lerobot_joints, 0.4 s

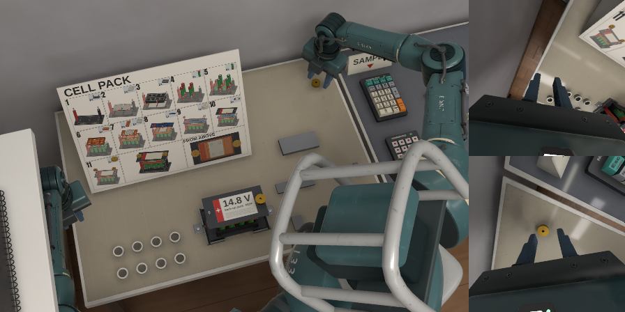R joints 78 59 -102 67 -86 67 88, 492 -465 840, -2 1 -100, -99 -16 1, 40. L joints 78 38 -84 68 81 -85 -162, 568 273 917, 0 0 -100, -20 -98 0, 26. Torso joints 432. Base. Camera 11 309 2144, 32 -31 -90, -67 -74 2
{"right_j1.pos": 77.8, "right_j2.pos": 59.4, "right_j3.pos": -102.3, "right_j4.pos": 67.4, "right_j5.pos": -86.2, "right_j6.pos": 67.4, "right_j7.pos": 88.5, "right_grip.pos": 37, "left_j1.pos": 77.6, "left_j2.pos": 38.2, "left_j3.pos": -83.8, "left_j4.pos": 68.3, "left_j5.pos": 81.5, "left_j6.pos": -85.3, "left_j7.pos": -161.8, "left_grip.pos": 24, "t1.pos": 432.1, "forward.pos": 0.0, "left.pos": 0.0, "turn_left.pos": 0.0}

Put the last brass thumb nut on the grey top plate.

{"right_j1.pos": 77.6, "right_j2.pos": 59.0, "right_j3.pos": -102.2, "right_j4.pos": 66.2, "right_j5.pos": -86.1, "right_j6.pos": 67.2, "right_j7.pos": 88.2, "right_grip.pos": 37, "left_j1.pos": 77.6, "left_j2.pos": 38.2, "left_j3.pos": -83.8, "left_j4.pos": 68.3, "left_j5.pos": 81.5, "left_j6.pos": -85.3, "left_j7.pos": -161.8, "left_grip.pos": 24, "t1.pos": 432.1, "forward.pos": 0.0, "left.pos": 0.0, "turn_left.pos": 0.0}
